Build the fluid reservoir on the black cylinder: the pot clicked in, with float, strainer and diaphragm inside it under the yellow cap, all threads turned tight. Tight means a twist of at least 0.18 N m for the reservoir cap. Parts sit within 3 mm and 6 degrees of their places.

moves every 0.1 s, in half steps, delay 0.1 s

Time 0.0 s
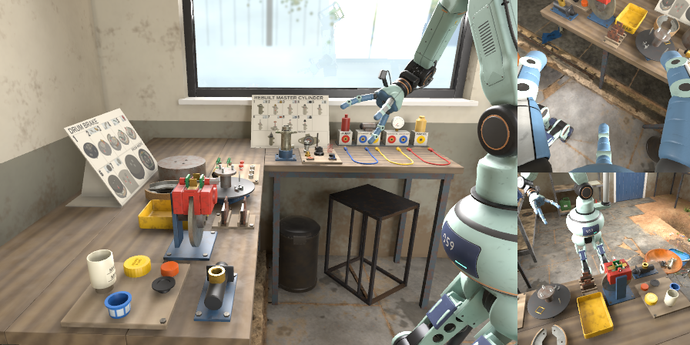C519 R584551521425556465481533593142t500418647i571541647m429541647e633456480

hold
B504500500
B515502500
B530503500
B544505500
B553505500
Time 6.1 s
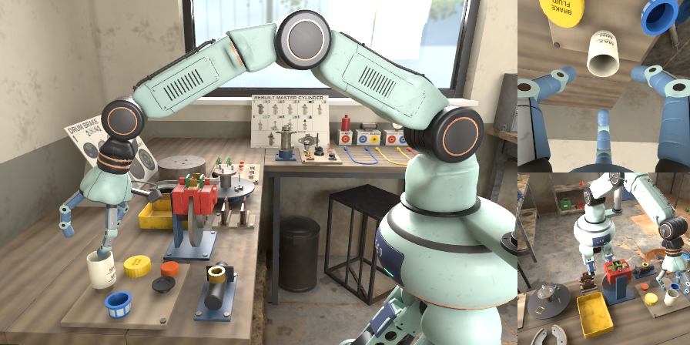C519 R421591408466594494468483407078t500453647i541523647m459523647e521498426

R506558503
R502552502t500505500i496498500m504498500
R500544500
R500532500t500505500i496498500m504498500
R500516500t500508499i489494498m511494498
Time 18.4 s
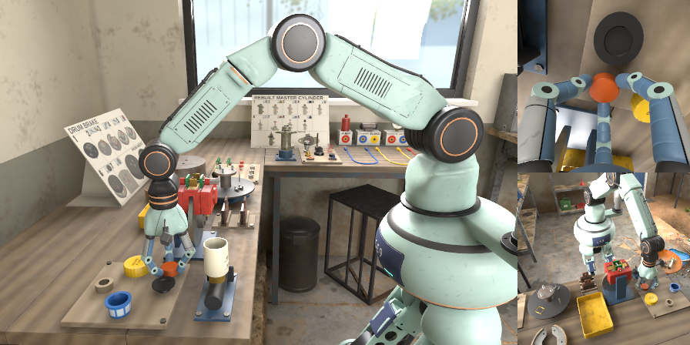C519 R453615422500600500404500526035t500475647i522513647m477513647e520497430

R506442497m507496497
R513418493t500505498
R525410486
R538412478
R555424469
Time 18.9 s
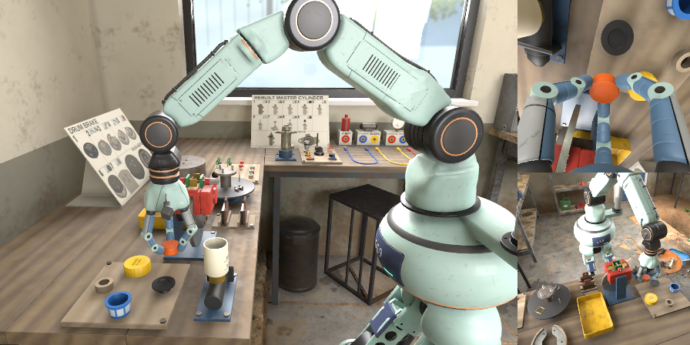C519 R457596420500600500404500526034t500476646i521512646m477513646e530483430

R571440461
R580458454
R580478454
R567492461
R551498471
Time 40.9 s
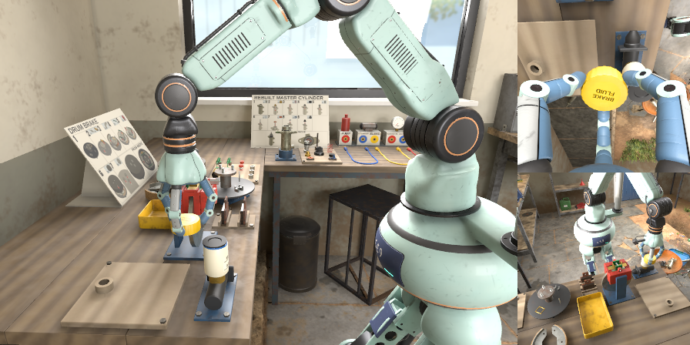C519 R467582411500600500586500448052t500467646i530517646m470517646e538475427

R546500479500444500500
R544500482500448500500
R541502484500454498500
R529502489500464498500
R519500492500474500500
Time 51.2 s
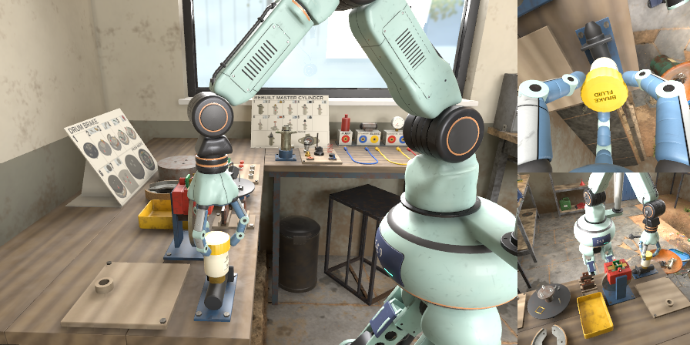C519 R481590406500600500554500416052t500466646i530517646m470518646e544470425

R502500502500604500500
R502500502500604500500
R502500502500604500500
R502500502500604500500
R502500502500604500500
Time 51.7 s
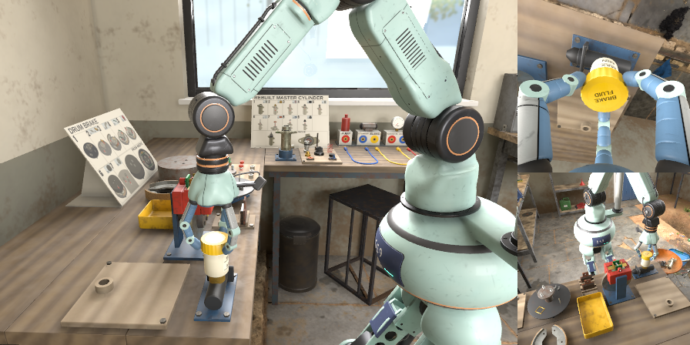C519 R481590406500600500453500412052t500467646i530518646m470518646e544470425

R502500500500604500500
R502500500500602500500
R502500500500602500500
R502500500500604500500
R500500500500604500500
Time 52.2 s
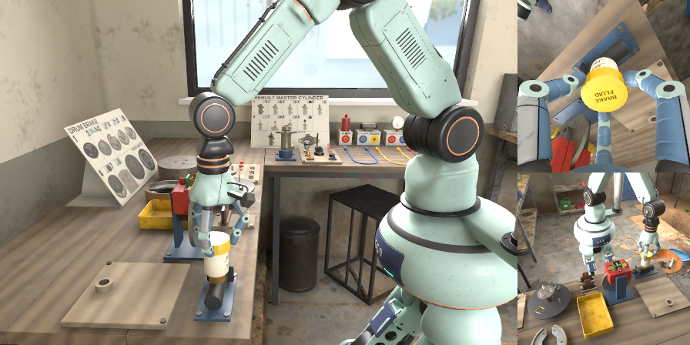C519 R482590406500600500402500480052t500467646i530518646m470518646e544470425

R500500500500604500500
R500500500498604500500
R500500500498602500500
R500500500500604500500i483492494m516489494
R500500500500604500500
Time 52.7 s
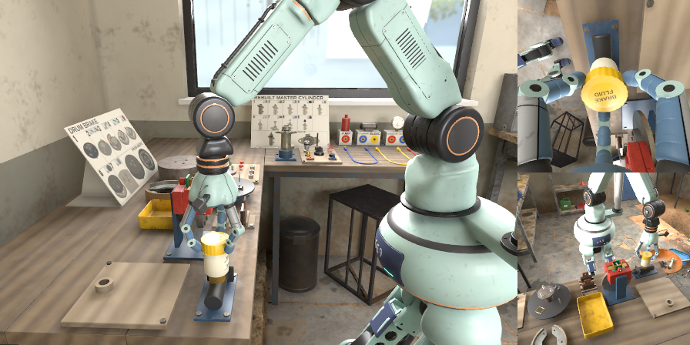C519 R481590406500600499428500569052t500467646i530517646m470518646e544470425

R500500500500604500500
R500500500500604500500
R500500500500604500500
R500500500500604500500
R500500500500604500500
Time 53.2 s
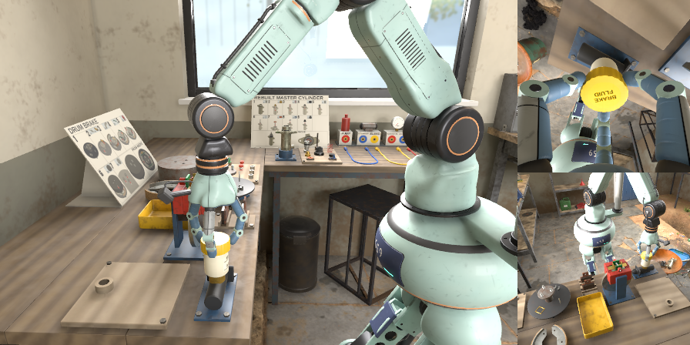C519 R481590406500600500526500597052t500467646i530518646m470517646e543470425

R500500500500600500500
R500500500500586500500
R500500500500564500500t500509498i487494496m512492496
R500500500500534500500t500503499i495498499m504497499
Rt500499500i501500500m499501500
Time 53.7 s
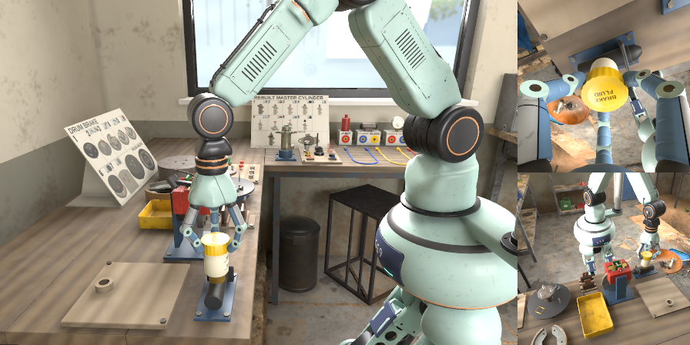C519 R481590406500600500585500553053t500466646i530518646m470517646e543471425

R500500500500500500500t500497500i503502500m497502500
R500500500500496500500t500495500i504503500m496502500
R500500500500482500500t500493500i506503500m494503500
R500500500500466500500i504502500m496502500
R500500500500438500500
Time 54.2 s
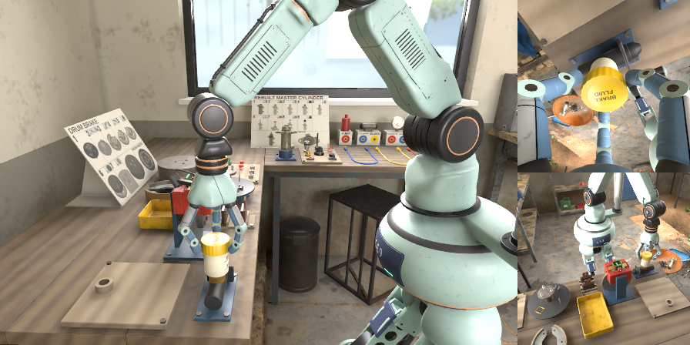C519 R481590406500600500583500556063t500461646i534520646m466520646e543471425

R500500498500414500500
R502500498500404500500
R502500500500404500500
R502500500500404500500
R500500500500404500500
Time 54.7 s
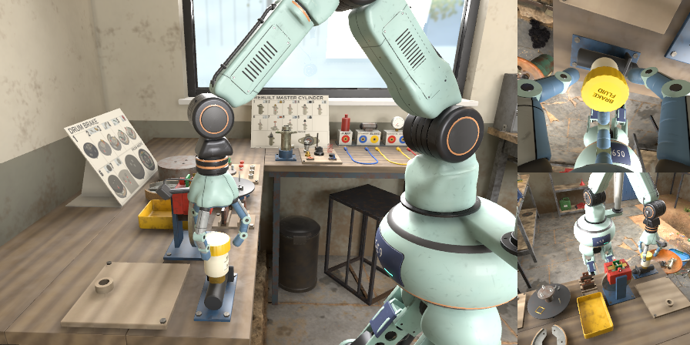C519 R481590405500600500522500598068t500458646i536521646m464521646e543470425

R500500500500402500500
R500500502500402500500
R502500502500404500500
R502500502500402500500
R500500500500404500500
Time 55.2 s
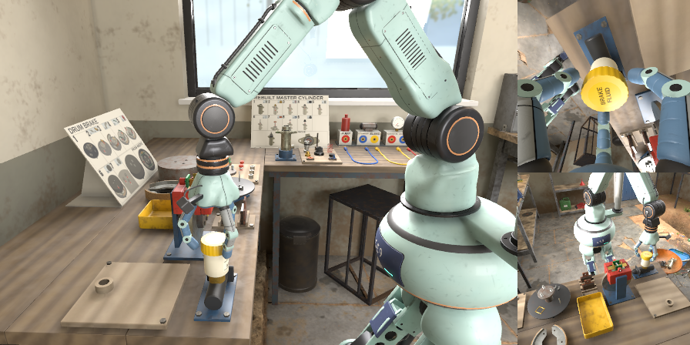C519 R482590406500600500430500572068t500458646i536521646m464521646e544470425

R500500500500402500500
R500500502500402500500
R500500502500404500500t500504500i496497500m504498500
R500500502500428500500
R500500500500452500500t500504500i496498500m504498500
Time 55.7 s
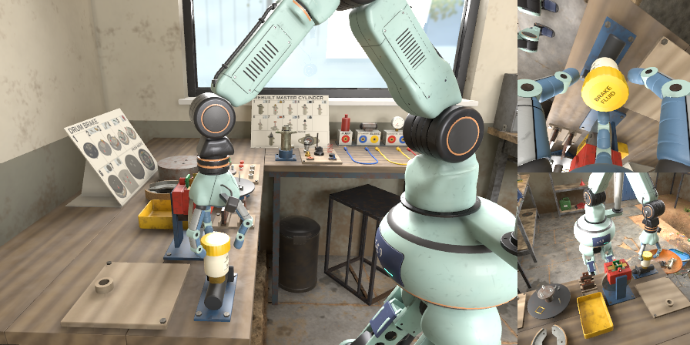C519 R482590406500600499400500491065t500459646i535520647m465520646e544470425

R500500500500478500500t500504500i496498500m504498500
Rt500504500i496498500m504498500
Rt500504500i500499500m504498500
Rt500504500i501500500m499500500
Rt500504500m499500500
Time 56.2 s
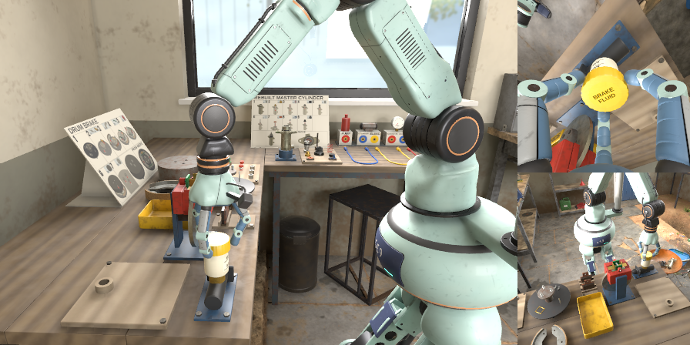C519 R482590406500600499403500477056t500465646i532519647m469518647e544470425

Rt500501500i496498499m503498499
Rt500505498i489494497m510494497
Rt500510497i483490495m516491495
R500500500500510500500t500512496i482490494m517490494
R502500500500526500500
R502500500500552500500
R500500498500578500500
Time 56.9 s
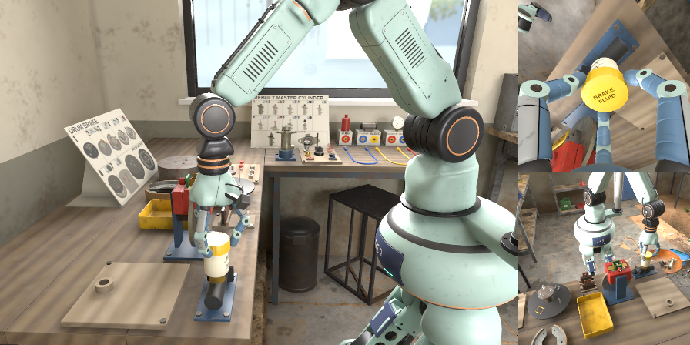C519 R482591406500600499401500486052t500468646i531518646m470517646e544470425

R500500498500596498500
R500500498500602498500
R500500500500590500500
R500500500500568500500
R500500500500554500500
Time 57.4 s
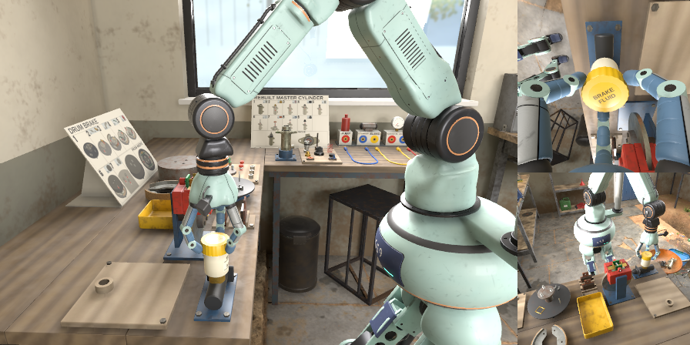C519 R482591406500600500425500566052t500468646i531517646m470517646e543470425

R500500500500548500500
R500500500500546500500m517492494
R500500500500546500500
R498500500500546500500
R498500500500546500500i482493494m515491495
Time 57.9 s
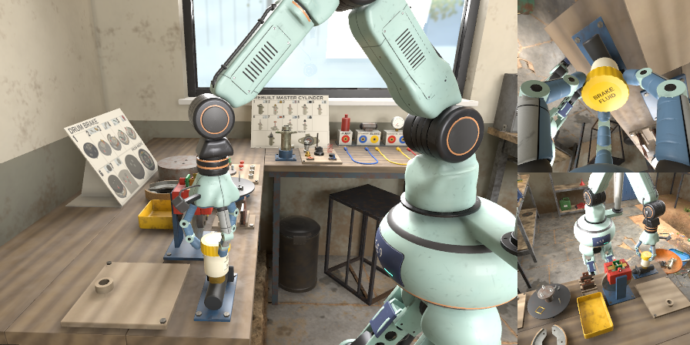C519 R482591406500600500457500590052t500467646i532517646m471518646e543470425

R498500500500546500500
R498500500500546500500
R498500500500540500500i479495494m512488495
R496500500500530500500
R496500500500522500500
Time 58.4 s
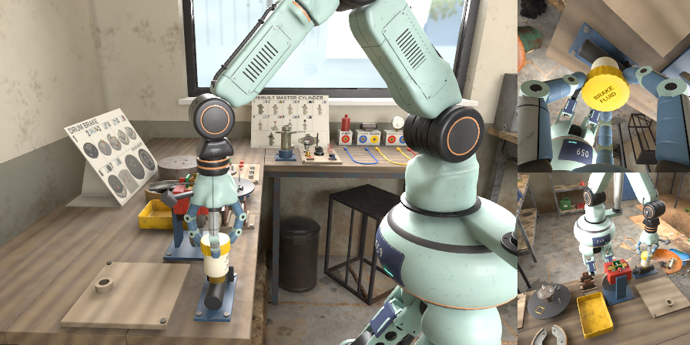C519 R482591405500600500496500600052t500467646i534515646m473520646e543470425

R500500500500518500500t500512496i479498494m511484494
R500500500500518500500i480500494m511482494
R500500500500518500500
R500500500500518500500i480501495m510480494
R500500500500498500500i480502495m509479494
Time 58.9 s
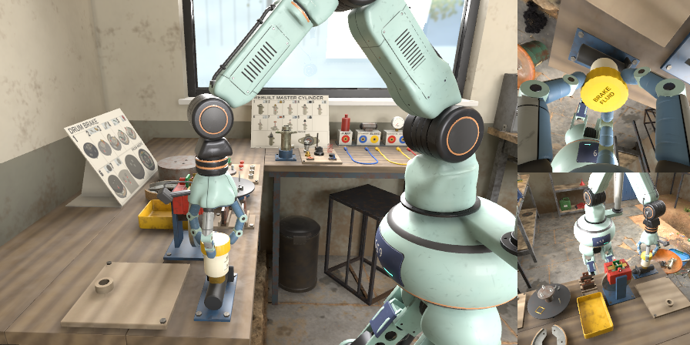C519 R481591406500600500512500599052t500467646i531513646m473522646e543471425

Rm508477494
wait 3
Rt500511497i487497496m510484495
Rt500504499i494500499m504494499
R502500498500502500500t500499500i501500500m499500500
Rt500497500i502502500m497501500
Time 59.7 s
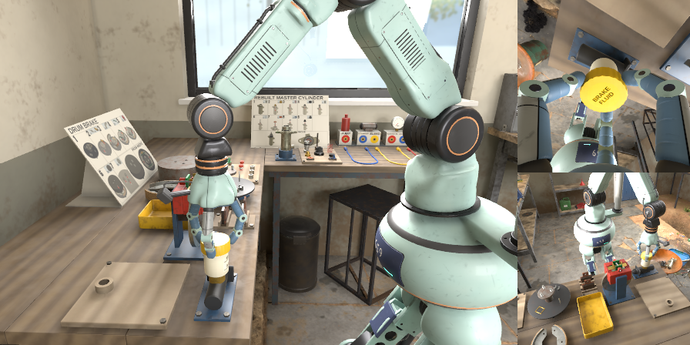C519 R481591406500600500510500600053t500466646i530516646m472522646e543471425

R502500500500500500500t500495500i503503500m495501500
R500498500t500484500i513509500m485505500
R500482500t500479500i521514500m480508500
R500460500i516510500m484506500
R506436501498500504500i508505500
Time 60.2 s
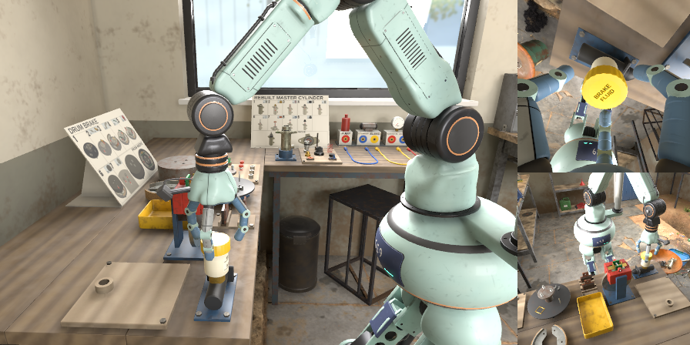C519 R481588405500600500510500600090t500447646i547527647m455528647e544470425

R513422505497500510500t500497500i501501500
R525422508494500521500m499500500
R533430509493500527500
R535436511493500529500
R531446509494500525500
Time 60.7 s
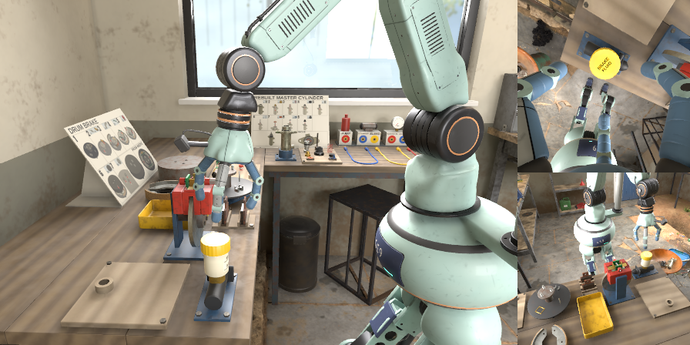C519 R486569407483598495509507599100t500442646i550529647m450529646e562458430

R525460506494500519500
R517476504495500513500
R506488503499500506500
hold
hold
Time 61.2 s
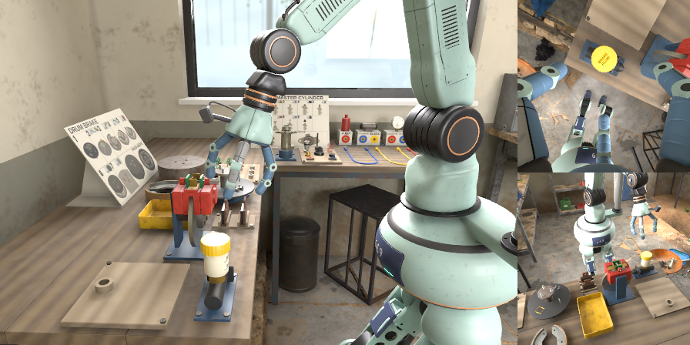C519 R491561408470595492508511599100t500442646i550529647m450529646e578452435

hold
hold
hold
hold
hold
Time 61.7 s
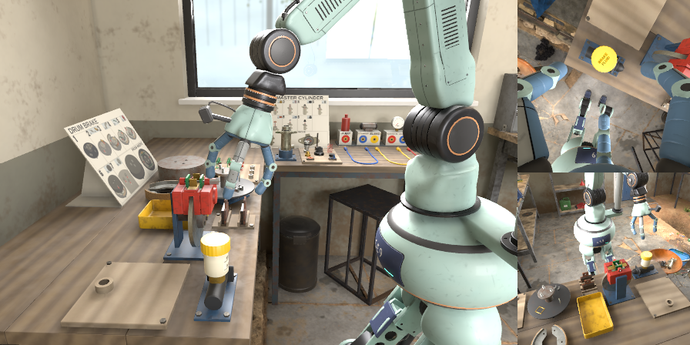C519 R491561408470595492508511599100t500442646i550529647m450529646e577452435

hold
hold
hold
hold
hold
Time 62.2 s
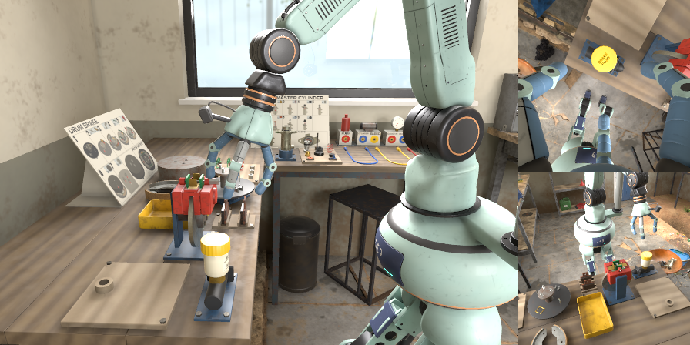C519 R491561408470595492508511599100t500442646i550529647m450529646e577452435

done
